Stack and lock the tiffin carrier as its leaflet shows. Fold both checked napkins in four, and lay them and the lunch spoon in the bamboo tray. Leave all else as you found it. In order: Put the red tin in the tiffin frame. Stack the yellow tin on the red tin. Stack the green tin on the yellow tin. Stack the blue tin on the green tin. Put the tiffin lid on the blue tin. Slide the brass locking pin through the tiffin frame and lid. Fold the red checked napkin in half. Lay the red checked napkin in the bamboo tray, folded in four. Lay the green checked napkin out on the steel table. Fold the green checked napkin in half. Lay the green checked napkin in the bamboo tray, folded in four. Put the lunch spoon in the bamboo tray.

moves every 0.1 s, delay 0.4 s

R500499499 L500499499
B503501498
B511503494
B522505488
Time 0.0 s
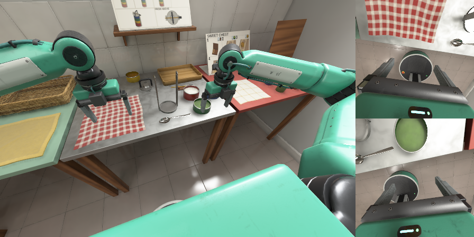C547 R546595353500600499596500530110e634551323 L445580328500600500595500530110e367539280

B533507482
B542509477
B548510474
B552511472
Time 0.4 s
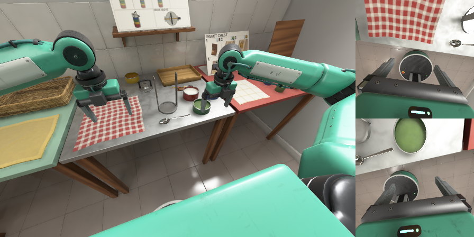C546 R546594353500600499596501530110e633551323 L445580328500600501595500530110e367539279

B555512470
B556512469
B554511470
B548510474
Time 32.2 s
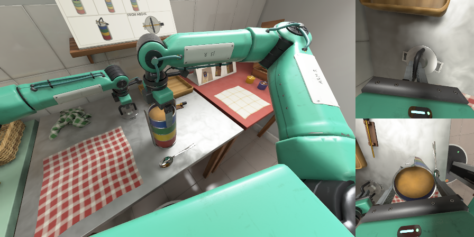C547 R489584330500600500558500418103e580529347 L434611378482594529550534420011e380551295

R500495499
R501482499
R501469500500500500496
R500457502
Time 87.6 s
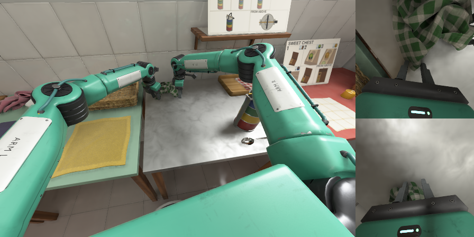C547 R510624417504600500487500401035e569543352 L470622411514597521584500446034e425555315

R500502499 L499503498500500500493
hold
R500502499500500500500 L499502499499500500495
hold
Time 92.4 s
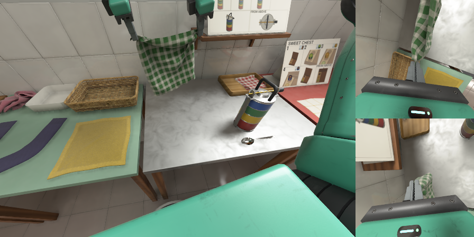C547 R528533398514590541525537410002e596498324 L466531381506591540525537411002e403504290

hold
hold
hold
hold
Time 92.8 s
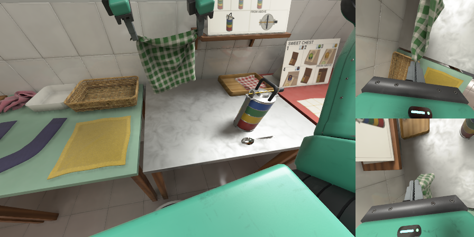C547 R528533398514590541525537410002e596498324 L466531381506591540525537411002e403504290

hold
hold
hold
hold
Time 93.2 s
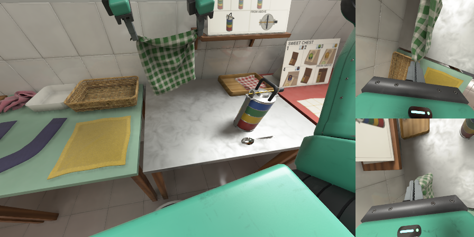C547 R528533398514590541525537410002e596498324 L466531381506591540525537411002e403504290

hold
hold
hold
hold
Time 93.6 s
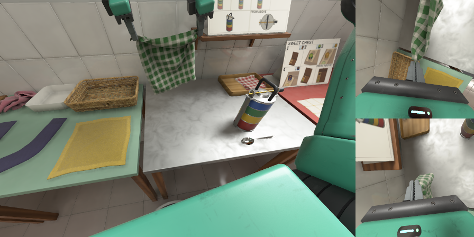C547 R528533398514590541525537410002e596498324 L466531381506591540525537411002e403504290

hold
hold
hold
hold
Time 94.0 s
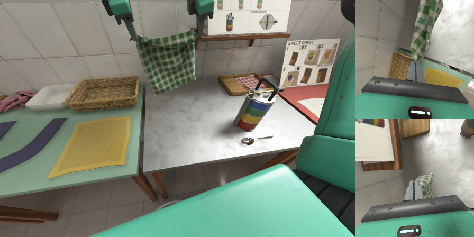C547 R528533398514590541525537410002e596498324 L466531381506591540525537411002e403504290

hold
hold
hold
hold
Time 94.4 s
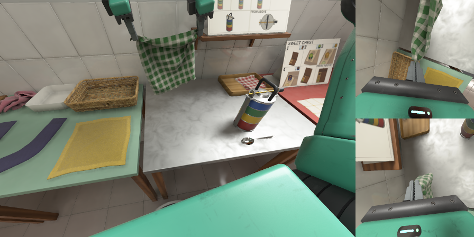C547 R528533398514590541525537410002e596498324 L466531381506591540525537411002e403504290

hold
hold
hold
hold
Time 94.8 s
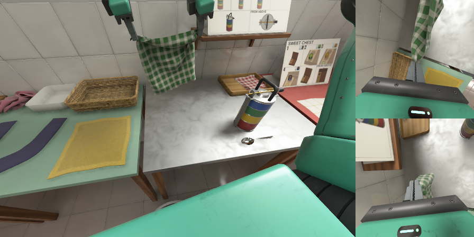C547 R528533398514590541525537410002e596498324 L466531381506591540525537411002e403504290

hold
R501509499 L501510498500501500500
R503520499 L502521498e496507503
R505529498 L502530498e494509503
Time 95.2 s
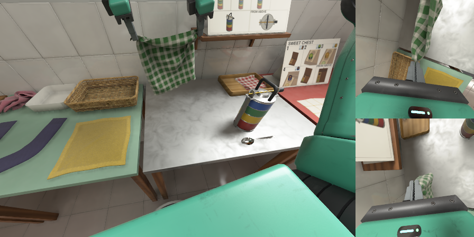C547 R528533398514590541525537410002e596498324 L466531381506591540525537411002e403504290

R506534496499500499500 L504534495499501500500e493512505
R507538490497500499500 L505538489497501499500e491515506
R506539483495499498500 L505540483494500498500e490516505
R507540476493499498500 L506540476492500498500e490516504
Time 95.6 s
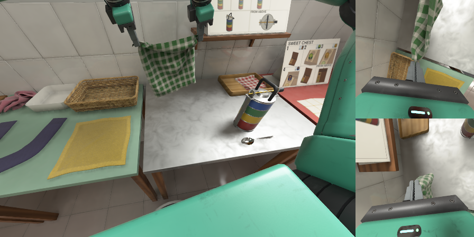C547 R529539398514590541525537410002e598499324 L466537381506591540525537411002e402505290

R508541471491500498500 L508541470491500497500e489516503
R509541468491500497500 L508541466491500497500e488516502
R509539466492500497500 L508540465491500498500e489516502
R510539464492501498500 L509539464492500498500e491515502
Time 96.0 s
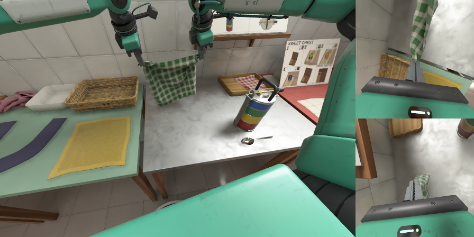C547 R532556393515592536526531409002e603505326 L469555376508594534525531408002e398511292

R510539462492500498500 L510538462492500498500e491515502
R510539462492500498500 L510538461492501498500e491515502
R510538462492500498500e510520505 L510538461492501498500e493516503
R510536462492500497500e511526507 L510536462492500497500e494517504
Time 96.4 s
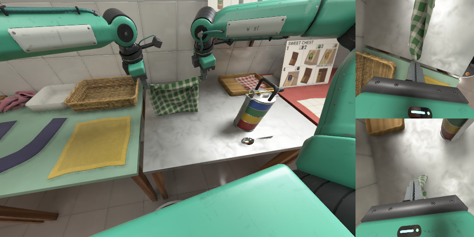C547 R536575379519595524527519405002e608510326 L472574361511597522526518405002e393517292

R511534463491500497500e508522507 L510534462491500497500e495517505
R510533464490500497500e505515505 L509532463490500497500e496518506
R509531464490500497500 L509531464490500497500e497520506
R508525470491500498500e503518505 L507525470491500498500e498518505
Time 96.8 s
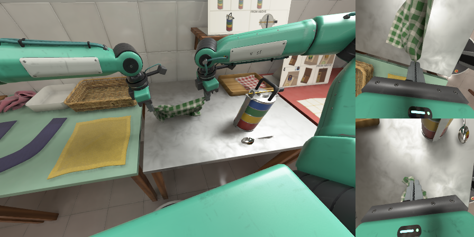C547 R540592362522597513527506404002e614517327 L477591345515598510526506404002e389523293

R506518477493500498500e505522506 L505518477493500498500e499514504
R503509487e504514504 L503510487
R500502496499500500500 L501502495
hold
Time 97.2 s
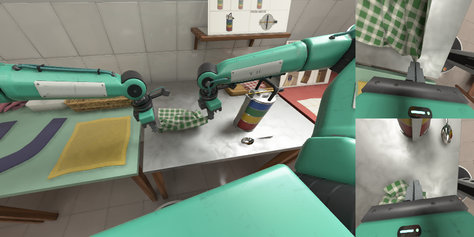C547 R544606349526597500527493404002e617525329 L481604331518598498526493404002e387530295

hold
hold
hold
R500499500 L499500500
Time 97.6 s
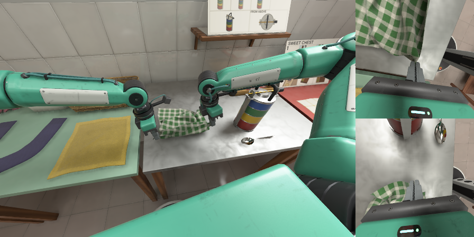C547 R546611342527596494527486405002e619531330 L482609325520598492526487404002e387533296

hold
R499500500 L500500500
hold
hold
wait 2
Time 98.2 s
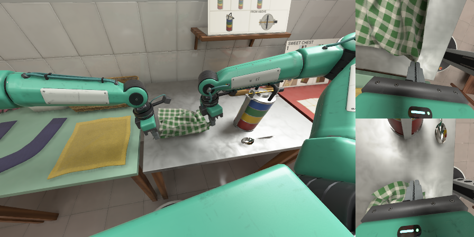C547 R546611343527596494527487405002e619531330 L482609325520598492526487404002e387534296

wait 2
R502500488499503500500 L500500494499502500500
R505501477499505499500 L501501489498504500500
R507502469498506499500 L503502483498506499500
R507503466498507500500 L504503479498508499500
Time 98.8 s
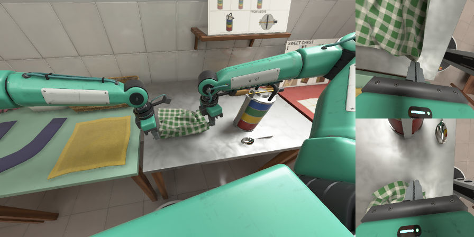C547 R546611343527596494527487405002e618531330 L482609325520598492526487404002e387534296

R506503468498507500500e508502495 L503503482498507499500
R505502474498506500500 L502501487498505499500
R503500485 L500500493
L499500497
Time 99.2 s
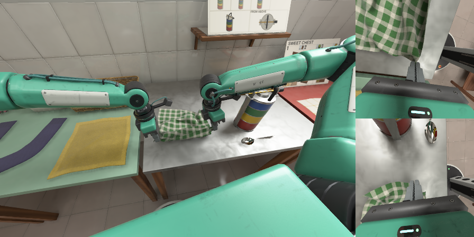C547 R548612335527596491521485403002e621532329 L483610321520597489521485403002e387535297

hold
hold
hold
R500504497 L500504497
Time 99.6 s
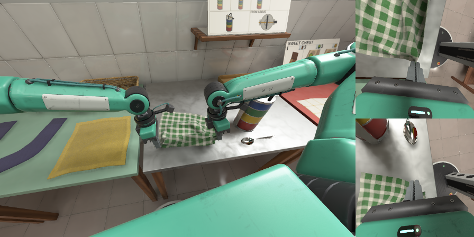C547 R550613324526596487513483402002e624533327 L484611316520597485513482402002e387537297

R500508495500500500523 L500509495500500500523
R500506495 L500506495
R500501496500500500532 L500500496500500500528
R500498497 L500498497
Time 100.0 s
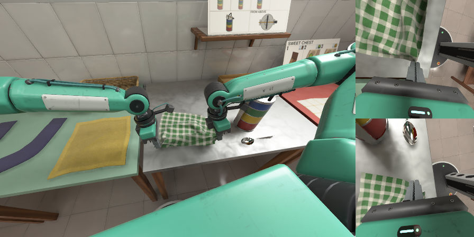C547 R550613324526596486513483402002e624533327 L484612316520597485513482402002e387537297

R499497497 L500498497
R499498498
hold
hold
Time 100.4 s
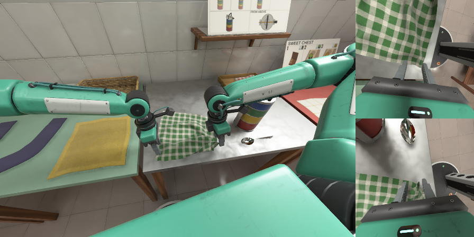C547 R550616323526596486513482402040e624534327 L484614314520597485513482403040e387538297

Le501496500
R500495499e497495501 L500495499
R500487499e498487501 L500487499e501488500
R499479498e498480501 L499480499e500483500
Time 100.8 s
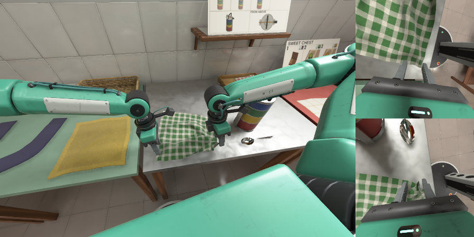C547 R550615322526596486513482402040e624534327 L484614314520597485513482403040e387538297

R499474498e499477501 L499474499e499478500
R499472499e499477500 L499472498e499477499
R500474499e499478500 L499475499e500479500
R500477499e499478501 L500477499e500480500
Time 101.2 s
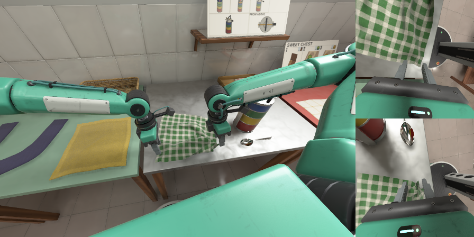C547 R550615322526596486513482402040e624535327 L484613314520597484513482403040e387538297

R500478499e498479501 L500478499e501480501
R499480499e498479502 L499480499e501480501
R499485499e497481503 L499485499e501483501
R500493499
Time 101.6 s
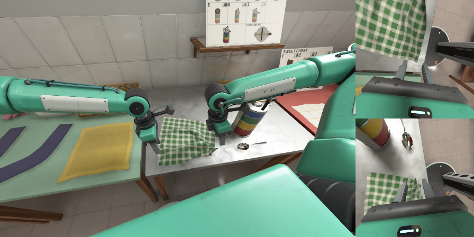C547 R550614322526596486513482402040e625534327 L484612314520597485513482403040e387537297

R500498499
hold
hold
hold
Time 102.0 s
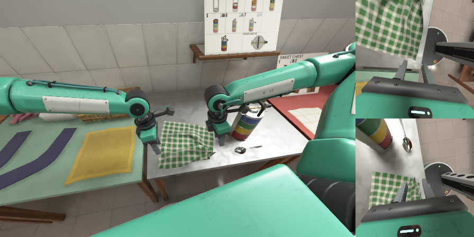C547 R550615322526596486513482402040e624534327 L484613314520597485513482403040e387537297

R499502507501502499500 L499501509502502500500
R498506518503505498500 L500504523503504500500
R498512533504508496500e489509512 L500509540503506500500
R498517544505510495500e487515515 L499512553504508500500
R498520550506512495500 L499514559505510500500
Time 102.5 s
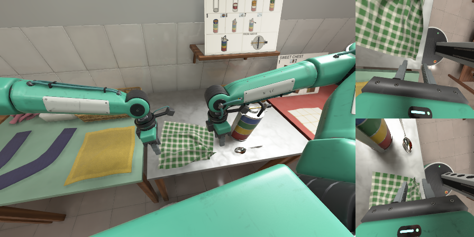C547 R550615322526596486513482402040e624533327 L484613314520597485513482403040e387536297

R498519551507512495500 L500514559506510500500e521516515
R498519550507512494500 L500513560506509500500e525516516
R499520546507511495500 L499513560506509500500e526518515
R503523534506508496500 L499514560506509500500e529520515
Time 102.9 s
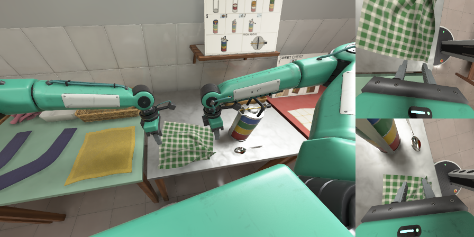C547 R550621336530595488501487401040e620537331 L484617330518597487504486401040e392541301

R506525519504504498500e494518507 L500515557506509500500e531521514
R507522506e503523502 L502518543505507500500e528521513
R507517499501501500500e505518500 L503523527504505500500e522520509
R504508498 L503524513
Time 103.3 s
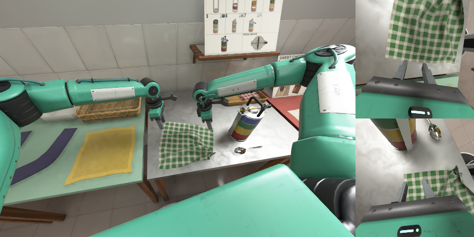C547 R550630358536593491482497402040e611540338 L485624357517598492489493401040e402549308

R500501498 L503520503
L501511499
hold
R500499499
